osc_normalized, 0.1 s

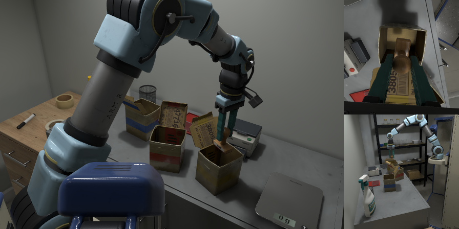R 424 -589 194, 0 0 -100, -36 93 0, 30. Camera -226 -242 696, 82 -22 -52, -24 -97 4

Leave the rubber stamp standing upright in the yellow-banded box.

[0.006, 0.003, -0.107, 0.000, 0.000, 0.000, 0.45]
